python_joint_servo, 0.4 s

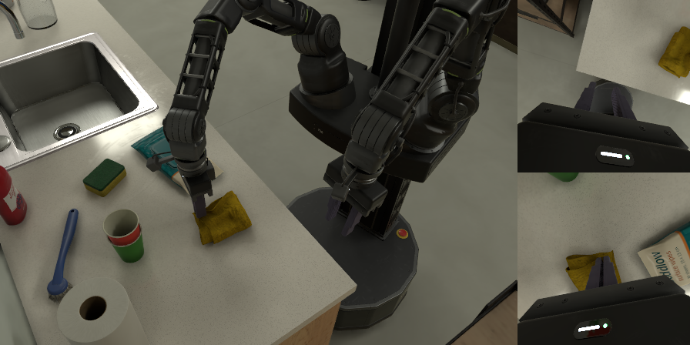R joints 3 44 16 81 -33 61 51, 600 -133 33, 3 5 -100, -42 -90 -6, 3. L joints -60 23 -62 105 6 60 -13, 488 176 147, 5 -9 -99, -17 -98 8, 36. Torso joints 595. Camera 1019 411 917, -51 -43 -74, -65 76 0
right.servo_j([0.057, 0.771, 0.280, 1.413, -0.568, 1.067, 0.885])
right.gripper.move(0.003)
left.servo_j([-1.045, 0.408, -1.088, 1.838, 0.113, 1.054, -0.231])
left.gripper.move(0.036)
torso.move(0.595)

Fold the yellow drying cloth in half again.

right.servo_j([0.065, 0.762, 0.279, 1.424, -0.566, 1.063, 0.877])
right.gripper.move(0.000)
